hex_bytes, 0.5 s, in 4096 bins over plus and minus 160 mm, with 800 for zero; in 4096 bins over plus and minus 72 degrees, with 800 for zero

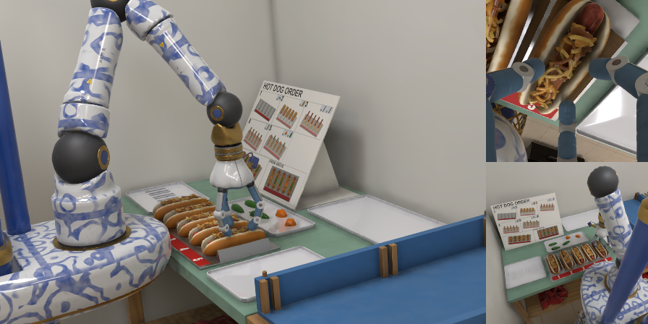R -64 546 1620, 0 100 0, 46 0 -89, 47, tips 0 -31 147, 27 15 147, -27 16 147. Base. Camera 609, -2 24 97, 100 9 0

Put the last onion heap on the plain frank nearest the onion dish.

8076CB818800800800AC2800800800800800800800800800800800800
